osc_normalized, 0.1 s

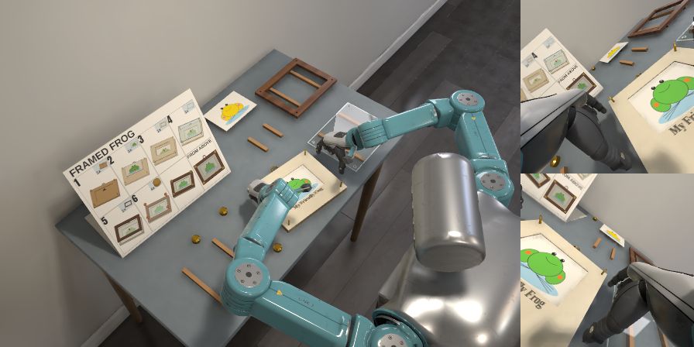R 542 -245 47, 1 8 -100, 98 -20 0, 60, tips 15 -4 124, 15 98 125, 6 44 74. L 594 17 52, -2 -7 -100, -98 19 0, 60, tips 15 4 124, 15 -98 125, 6 -43 74. Base. Camera 107 610 1234, 38 -46 -80, -77 -63 -1

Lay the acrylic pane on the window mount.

[-0.001, 0.000, 0.057, 0.000, 0.000, 0.000, -0.25, 0.000, 0.000, 0.000, 0.000, 0.000, 0.000, 0.000, 0.000, 0.000, 0.000, -0.001, 0.057, 0.000, 0.000, 0.000, -0.24, 0.000, 0.000, 0.000, 0.000, 0.000, 0.000, 0.000, 0.000, 0.000, 0.000, 0.000, 0.000]
